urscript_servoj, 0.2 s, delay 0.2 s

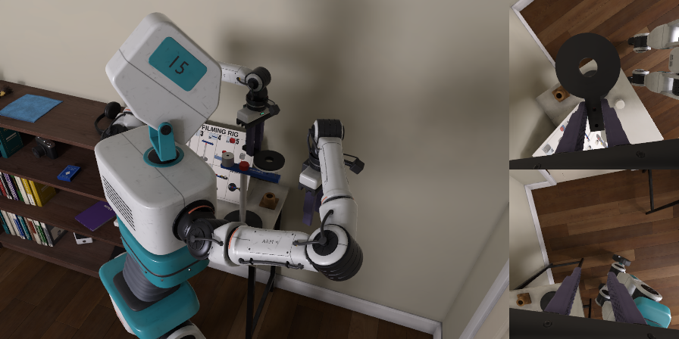R joints 147 62 -116 115 -56 102 127, 341 -289 1157, 0 0 -100, -97 -25 0, 48. L joints 119 23 -99 92 -63 93 -15, 436 81 1114, -1 1 -100, -99 -13 1, 26. Torso joints 384. Base. Camera -310 -801 1929, 51 60 -61, 78 -63 4
servoj([2.5651, 1.0792, -2.0221, 2.0142, -0.9829, 1.7856, 2.2160]) # right
rq_move(160) # right
servoj([2.0841, 0.4097, -1.7226, 1.6025, -1.0929, 1.6319, -0.2703]) # left
rq_move(204) # left
set_torso([0.384])
set_base([0.000, 0.000, 0.0000])

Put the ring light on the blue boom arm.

servoj([2.5652, 1.0802, -2.0217, 2.0144, -0.9818, 1.7856, 2.2161]) # right
servoj([2.0126, 0.1985, -1.7885, 1.3430, -1.1204, 1.5563, 0.0112]) # left
rq_move(255) # left
set_base([0.000, 0.000, -0.0001])
